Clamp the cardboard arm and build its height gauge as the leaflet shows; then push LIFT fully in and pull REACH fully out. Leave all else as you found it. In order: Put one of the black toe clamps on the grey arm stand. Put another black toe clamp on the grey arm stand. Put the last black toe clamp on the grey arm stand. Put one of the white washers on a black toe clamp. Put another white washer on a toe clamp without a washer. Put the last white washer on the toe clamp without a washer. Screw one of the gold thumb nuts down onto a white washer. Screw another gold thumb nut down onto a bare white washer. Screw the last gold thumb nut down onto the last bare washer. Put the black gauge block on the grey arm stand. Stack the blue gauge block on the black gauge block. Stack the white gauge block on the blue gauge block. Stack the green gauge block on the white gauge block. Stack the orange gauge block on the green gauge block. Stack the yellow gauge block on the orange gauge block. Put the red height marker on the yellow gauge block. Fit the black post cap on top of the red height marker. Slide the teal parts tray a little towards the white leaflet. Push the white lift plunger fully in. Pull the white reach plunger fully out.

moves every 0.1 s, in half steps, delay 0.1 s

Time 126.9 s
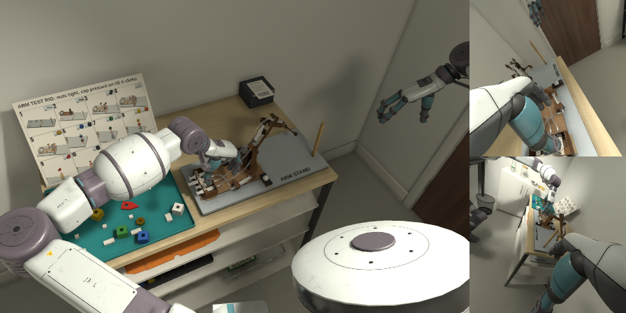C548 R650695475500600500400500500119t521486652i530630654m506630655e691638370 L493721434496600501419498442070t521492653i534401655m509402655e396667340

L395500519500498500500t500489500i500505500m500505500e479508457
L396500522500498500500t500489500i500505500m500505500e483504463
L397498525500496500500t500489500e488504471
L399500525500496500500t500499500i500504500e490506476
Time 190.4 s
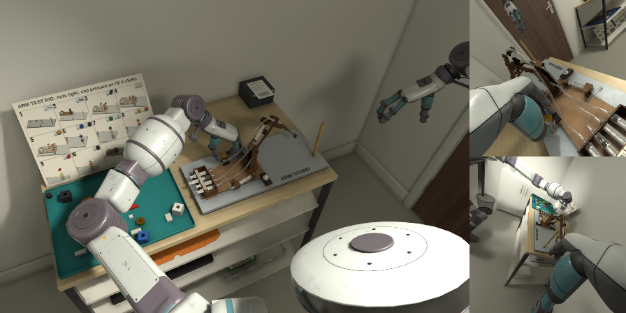C548 R650695475500600500400500500119t521486652i530630654m506630655e691638370 L498733466500600502401501488019t525465653i533426653m509423654e419697367

L505500504500510500500t499499500i500500501m499499500
L503500503499456502500t498499500i500499500
L500502500499422502500t497499499m500498500e445492449
L500500500501414498500t498499499i500498499m500498500
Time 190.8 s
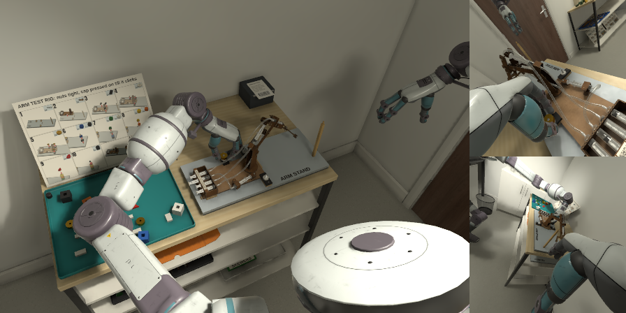C548 R650695476500600500400500500119t521486652i530630654m506630655e691638371 L498733466499600500402499479022t526467654i533426654m508422654e421698369

L500500500502418496500t500501499i500497500m500497500
L503500499501424498500
L503500499502428501500
L500498500502430501500e483484484
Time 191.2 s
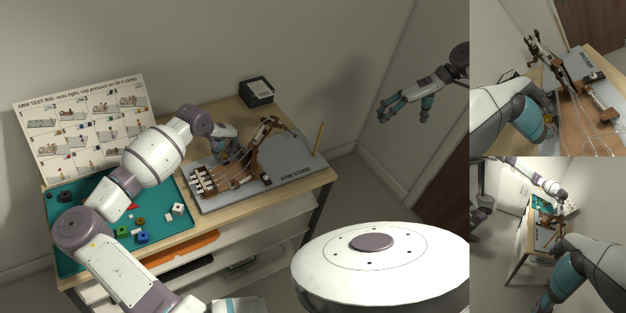C548 R650695475500600500400500500119t521486652i530630654m506630655e691638370 L499733466500600499431500427026t525468653i533423654m508419654e412695360

L498500499503428499500t499499500i500497500m500499500
L498500499502424501500t498498500i500496501
L501500498501430503500t497498500i500500501m501502500
L502498501501452503500t498495500i500502501m501504500
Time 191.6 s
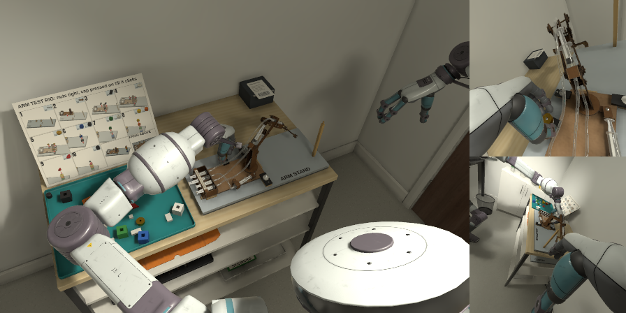C548 R650695475500600500400500500119t521486652i530630654m506630655e691638371 L498733466501600500480500402027t523467653i533420654m508419654e410694359

L500500500501488503500
L500500500499536502500t499499500e489492489
L500500500500568500500t500494499i500504499m499503499
L497500501501576498500t500486497i499507498m499507498
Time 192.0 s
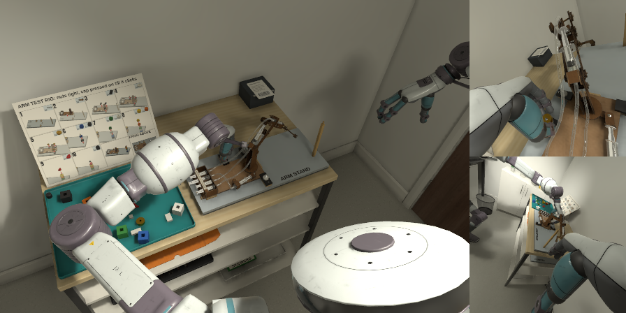C548 R650695476500600500400500500119t521486652i530630654m506630655e691638370 L499733466500600500475500403022t522465653i533423655m509421654e411693360

L499502502501576498500t501481495i499509497m499509497
L501500503501574498500t500484495i499506498m500507497e506500507
L503500503501574498500t498487496i500504499m500506498
L503500503498578499500t497489497i500503499m500504498
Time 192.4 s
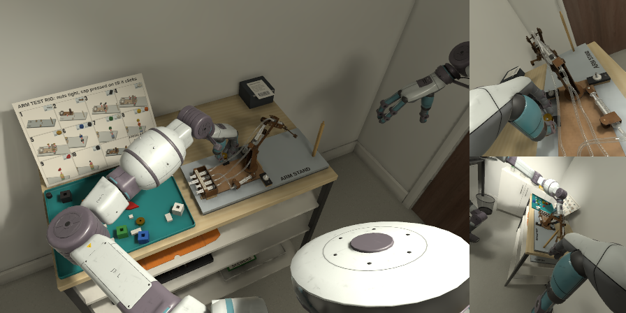C548 R650695475500600500400500500119t521486652i530630654m506630655e691638371 L498733466500600501427501431016t525462653i533427653m509424654e410693359

L503500503498582499500t497490498i500502500m500503499
L503500503498588499500t496491498
L502500505501582498500t496494499i500501500m500501500
L504500506498558499500t498499500i500500499m500501500e545494542
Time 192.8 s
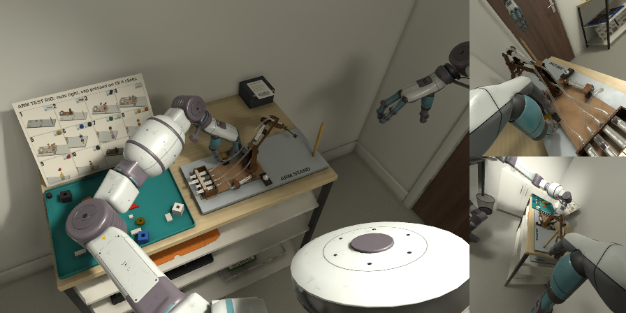C548 R650695475500600500400500500119t521486652i530630654m506630655e691638371 L498733465500600501401500486015t529462653i533428654m509425653e418696367

L505500504497520501500t497501500i500499500m500499500
L502500505499466502500t496501500i500498500m500498500
L500500504500426500500t495501499
L499500502501414498500t496500499i500498500m500498500
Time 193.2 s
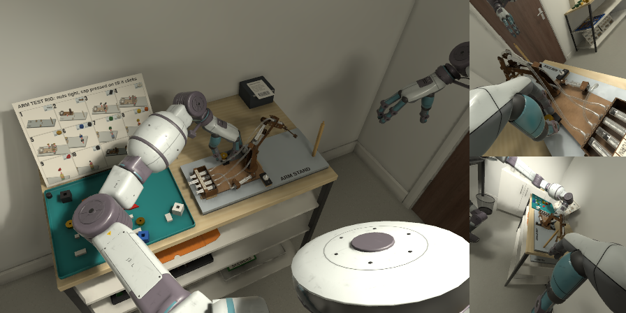C548 R650695476500600500400500500119t521486652i530630654m506630655e691638370 L498733466499600501401500483019t530465654i534427653m509424653e421696370

L500500500501418498500t497501499i500497500m500497500e453484452
L503500499501424498500t498500499
L503500499503426499500t499500500
L501500498502428501500
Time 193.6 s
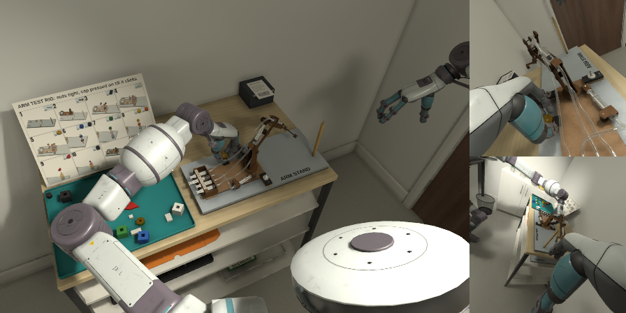C548 R650695476500600500400500500119t521486652i530630654m506630655e691638370 L499733466500600500429500429024t526467653i534424653m509421653e411693360

L498500499502428501500
L500500500502426501500t498499500i500497500m500499500e502492505
L500502500502428501500t495498500i500499501m501500501
L500500500501448503500t496495500i500500501m501502501
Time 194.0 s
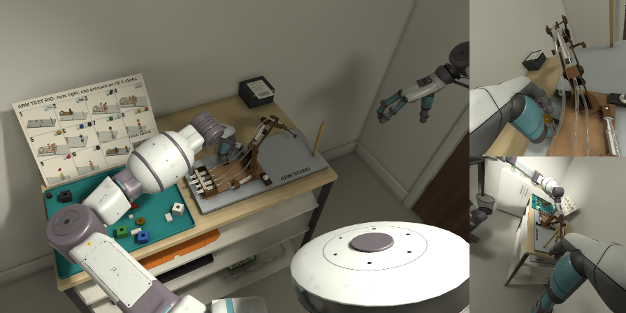C548 R650695475500600500400500500119t521486652i530630654m506630655e691638371 L498733466501600500477501403025t525466653i534422653m509420653e410692359

Lt498500500i500497501m500499501
L500500500499526502500t500491498i499503499m499504499
L500502500500564500500t502480495i499508498m499509497e485494483
L498500499500576500500t502475493i499512497m499512496
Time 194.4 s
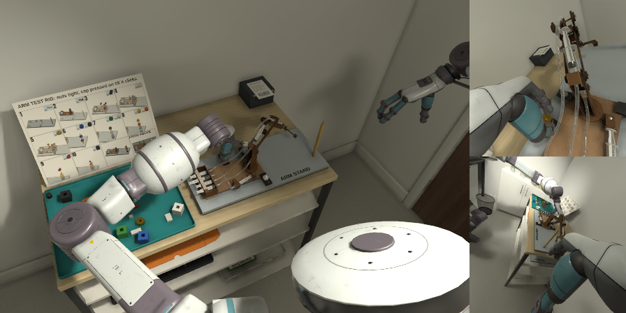C548 R650695476500600500400500500119t521486652i530630654m506630655e691638370 L499733466500600500478500403021t522463653i533422654m509421654e411692360

L499498502500576500500t501478493m500510496
L500500504501574498500t499482494i499505498m500509496
L500500504501574498500t496487496i499502499m500506497
L503500503499578497500t494490497i499500500m500504499
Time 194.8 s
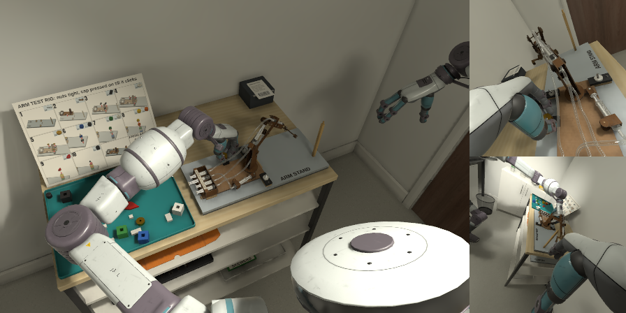C548 R650695475500600500400500500119t521486652i530630654m506630655e691638371 L498733465500600501430500429013t529459652i533428653m508424653e410692359

L505498504498582499500t493493498m501503499
L504498506500590500500t493494498i500499500m501502499e560530555
L504500506499588497500t494496499m500501499
L502500505498564499500t498499500m499501500
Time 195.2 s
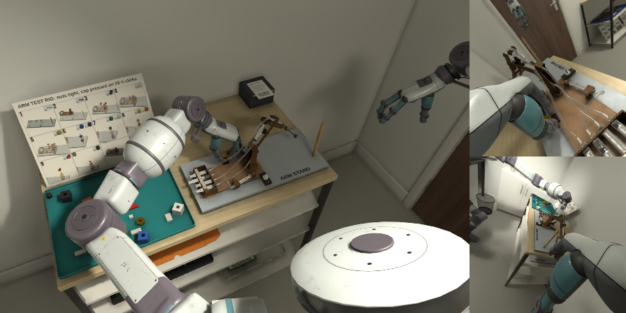C548 R650695475500600500400500500119t521486652i530630654m506630655e691638370 L499733465500600502401501484013t530460653i532427653m509424653e418697366

L502498505500534500500t499500500m499499500
L503500503499514502500t498501500
L501500503t497501500i500499500m500498500
Lt496502500i500498500m500498500
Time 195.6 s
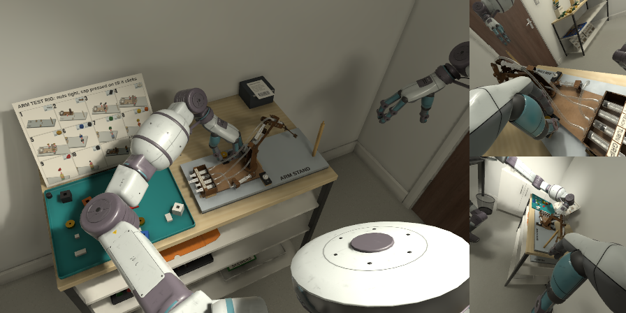C548 R650695475500600500400500500119t521486652i530630654m506630655e691638371 L499733466500600501400500506015t533460653i533426653m508424653e425698373

L500500504500502500500t496503500i500497500m500497500
Lt495503500
Lt494503500
hold
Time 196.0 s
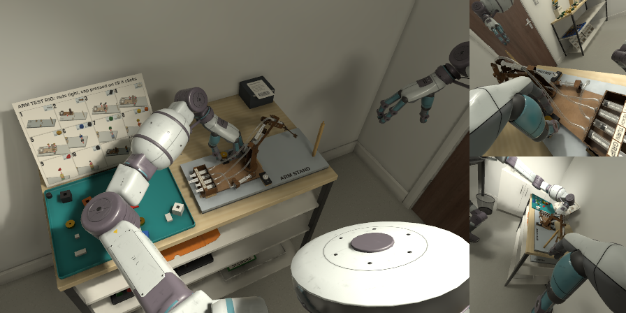C548 R650695475500600500400500500119t521486652i530630654m506630655e691638370 L499732466500600501400500507021t531464653i533424653m508421653e425698373

L500502504500490500500
L502500512500470500500
L500500511500458500500t498498499
L500500506501454498500t498496499e467496471
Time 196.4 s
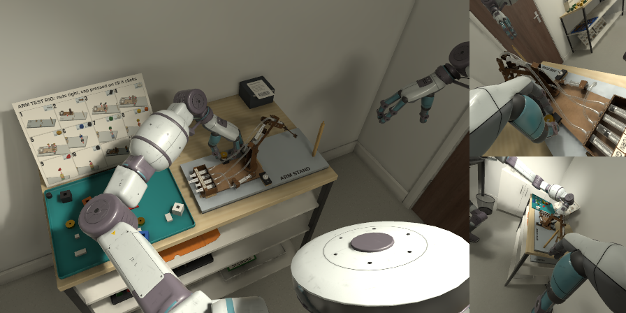C548 R650695476500600500400500500119t521486652i530630654m506630655e691638371 L499733467500600501400500492024t530467653i533423653m508421653e424698372

L501500503501452498500
L500498500501452498500t498494499
L502500501501452498500
L503500499502452501500t501493499
